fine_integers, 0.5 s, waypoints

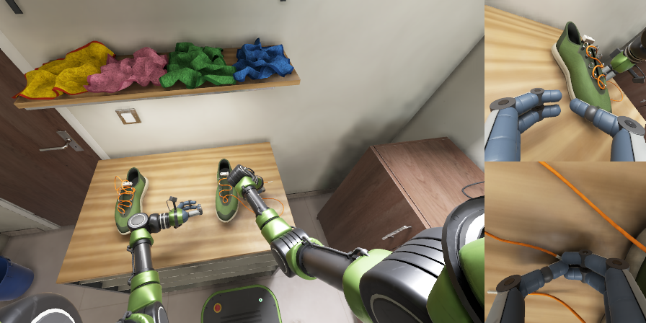R 552 -130 881, 0 0 -100, -22 98 0, 0, tips 0 -5 128, 12 4 131, -12 4 130. L 509 124 962, 58 -65 -50, -50 -76 41, 10, tips 0 15 130, 12 -13 130, -12 -13 131. Base. Camera 107 -10 1785, 59 -9 -80, -15 -99 0
55180,-13039,88069,3460,-31199,6,0,0,-457,12786,1151,414,13054,-1151,399,12975,50857,12368,96236,22511,-3921,10356,1045,0,1458,12976,1152,-1304,13047,-1151,-1290,13102,0,0,0

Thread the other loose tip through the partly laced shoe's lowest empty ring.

55176,-13035,88074,3455,-31199,8,1317,0,-1604,12994,1151,1385,13056,-1152,1460,13070,50847,12378,96246,22512,-3923,10358,1068,0,1483,12969,1151,-1315,13041,-1152,-1301,13096,-18,0,0
